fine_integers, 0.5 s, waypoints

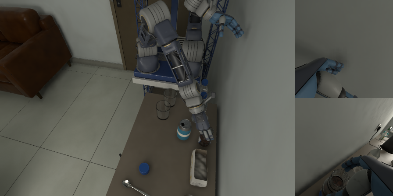R 622 273 119, -11 41 -91, 97 25 0, 66, tips 12 0 105, 20 78 105, 5 79 105, -8 34 56. L 332 284 437, 78 43 -46, 54 -83 14, 81, tips 13 10 103, 18 -89 104, 3 -89 105, -11 -90 102. Camera 1054 145 804, -62 -22 -76, -27 96 -6
62159,27284,11891,-16909,-21931,-3761,6582,1241,4,10453,1974,7838,10493,514,7854,10536,-826,3371,5577,33215,28430,43725,-24084,-8200,-15171,8060,1259,1026,10332,1776,-8897,10428,334,-8946,10526,-1058,-9014,10208

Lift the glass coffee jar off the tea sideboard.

62092,27497,10817,-16901,-21936,-3769,5861,1241,504,10453,1974,7138,10493,514,7354,10536,-852,3370,5531,33214,28409,43728,-24072,-8205,-15186,8060,1259,1026,10333,1776,-8897,10428,334,-8946,10526,-1057,-8714,10208
